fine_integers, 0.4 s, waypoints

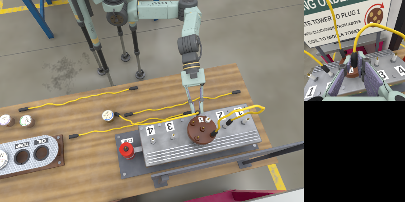R 903 -43 277, 83 -42 -38, -51 -84 -19, 17. Base. Camera 1036 -333 1022, -32 21 -92, 57 82 -1
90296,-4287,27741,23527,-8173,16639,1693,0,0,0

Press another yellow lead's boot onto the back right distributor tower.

96161,-8380,27973,22379,-3734,18773,0,-26,25,1
